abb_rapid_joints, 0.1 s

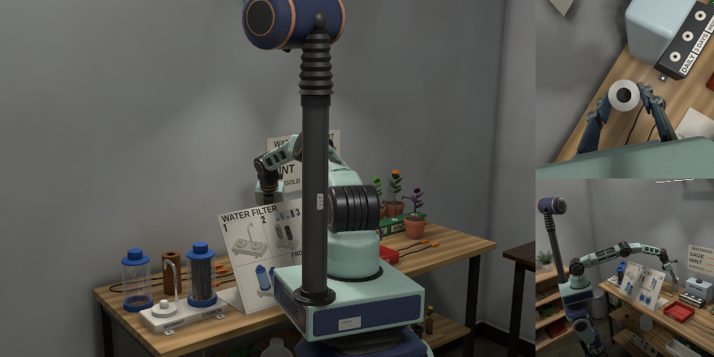R joints 10 73 24 42 -45 48 -135, 821 -80 112, 38 -20 -90, -46 -89 1, 55. Torso joints 441. Base. Camera -1157 584 777, 93 -30 -23, -31 -95 -1
MoveAbsJ [10.4,73.5,24.4,42.3,-44.8,48.4,-134.9], vmax, fine, tool0;
g_MoveTo 54.7;
Set_torso [440.7];
Set_base [0.0,0.0,0.0];

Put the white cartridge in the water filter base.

MoveAbsJ [10.4,71.8,24.1,44.6,-44.8,48.0,-133.6], vmax, fine, tool0;
g_MoveTo 50.0;
